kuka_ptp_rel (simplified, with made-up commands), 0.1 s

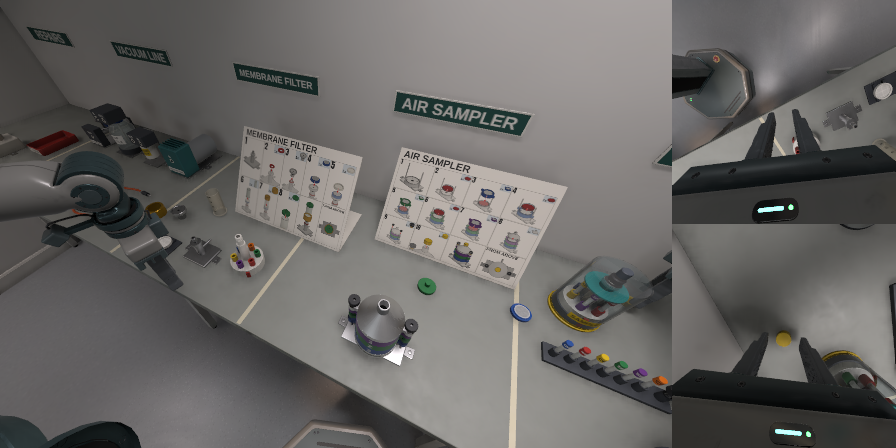R joints 70 68 -87 53 -86 73 -56, 553 -749 49, 0 0 -100, -64 77 0, 58. L joints 111 78 -120 134 87 -81 -164, 405 397 178, 0 0 -100, 64 77 0, 31. Torso joints 752. Base. Camera 134 8 677, 68 7 -73, 11 -99 0

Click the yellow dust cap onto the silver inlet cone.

R: PTP_REL {A1 0.03, A2 -0.08, A3 0.00, A4 0.07, A5 -0.06, A6 0.01, A7 0.16}
